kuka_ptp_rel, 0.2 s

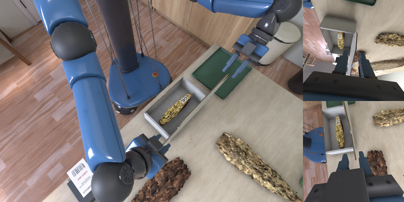R joints 12 48 44 34 -104 -109, 658 -211 945, -10 58 -81, 98 20 2, 30. L joints 8 22 90 37 -104 -75, 583 151 945, 14 -57 -81, 98 20 3, 30. Torso joints 702. Base. Camera 700 -263 1440, -33 19 -92, 54 84 -2

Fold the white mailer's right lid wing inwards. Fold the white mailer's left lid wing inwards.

R: PTP_REL {A1 -0.85, A2 0.12, A3 -2.39, A4 -0.44, A5 2.06, A6 -0.40}
L: PTP_REL {A1 -1.23, A2 0.30, A3 -2.51, A4 -0.64, A5 1.85, A6 -0.15}
